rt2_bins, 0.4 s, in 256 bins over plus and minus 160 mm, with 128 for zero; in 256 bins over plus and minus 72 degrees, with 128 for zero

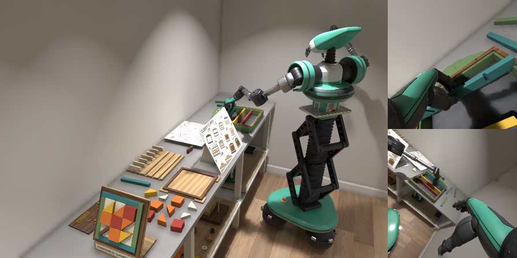R 364 -177 527, -1 0 -100, 61 79 -1, 96, tips 15 -12 123, 21 106 124, 4 106 125, -13 107 122, -28 104 102. L 580 415 76, 2 2 -100, -68 -73 -2, 7, tips 15 -36 124, 24 -58 126, 6 -58 125, -10 -43 56, -22 -42 51. Base. Camera -1641 1498 1089, 85 -30 -43, -33 -94 0

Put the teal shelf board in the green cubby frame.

0 128 128 128 128 128 128 0 128 128 128 128 128 128 128 128 128 128 128 128 128 128 128 128 127 123 126 127 127 255 128 128 128 128 128 128 128 128 128 128 128 128 128 128 128 128 128 128
